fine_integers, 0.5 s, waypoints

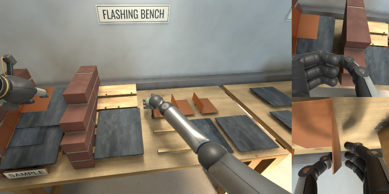R 869 -180 74, 76 -4 -65, 6 100 0, 17, tips 0 -18 145, 23 17 147, 0 17 147, -23 17 146. L 593 273 391, 74 -5 -67, -6 -100 1, 0, tips 0 0 145, 23 -11 108, 0 -11 108, -23 -11 108. Base. Head -10 35. Camera 142 -15 667, 80 -15 -58, -18 -98 0
86934,-17973,7368,713,22820,-266,1747,0,-1832,14487,2303,1711,14687,0,1685,14670,-2303,1664,14643,59348,27318,39125,28325,-744,12669,0,0,38,14537,2303,-1098,10836,0,-1105,10845,-2303,-1098,10837,0,0,0,-1787,6190

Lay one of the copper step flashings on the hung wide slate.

86944,-17947,7374,712,22822,-262,317,0,-1073,14488,2303,764,14698,0,870,14678,-2303,887,14649,59381,27316,39095,28319,-740,12666,45,0,56,14572,2303,-1101,10886,0,-1095,10853,-2303,-1101,10887,9,9,0,-1776,6201
